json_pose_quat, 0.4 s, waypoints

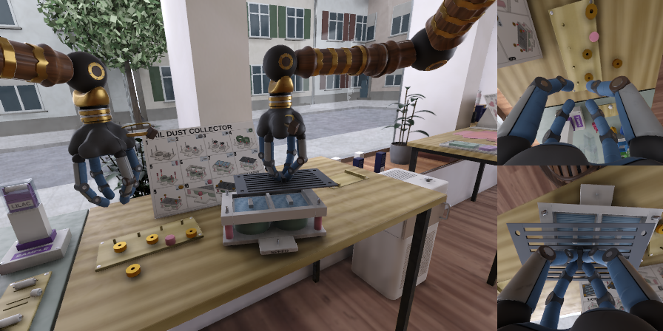R 498 -161 149, -1 0 -100, 93 37 0, 15, tips 0 -19 177, 16 2 177, 2 16 177, -16 -2 178. L 639 242 148, 0 0 -100, -87 -49 0, 40, tips 0 30 179, 30 0 179, 0 -30 179, -30 0 179. Base. Camera 8 219 378, 83 -47 -31, -51 -86 -6
{"right": {"position": [0.498, -0.161, 0.149], "rotation": [0.003, -0.561, -0.828, 0.001], "gripper": 0.015, "thumb": [0.000, -0.019, 0.177], "index": [0.016, 0.002, 0.177], "middle": [0.002, 0.016, 0.177], "ring": [-0.016, -0.002, 0.178]}, "left": {"position": [0.639, 0.242, 0.148], "rotation": [0.002, 0.863, -0.506, -0.001], "gripper": 0.040, "thumb": [0.000, 0.030, 0.179], "index": [0.030, 0.000, 0.179], "middle": [0.000, -0.030, 0.179], "ring": [-0.030, 0.000, 0.179]}, "base": [0.000, 0.000, 0.000]}

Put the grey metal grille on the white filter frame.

{"right": {"position": [0.485, -0.110, 0.151], "rotation": [0.002, -0.578, -0.816, -0.001], "gripper": 0.000, "thumb": [0.001, -0.012, 0.174], "index": [0.007, -0.007, 0.172], "middle": [-0.006, 0.005, 0.171], "ring": [-0.004, 0.006, 0.171]}, "left": {"position": [0.639, 0.243, 0.147]}}
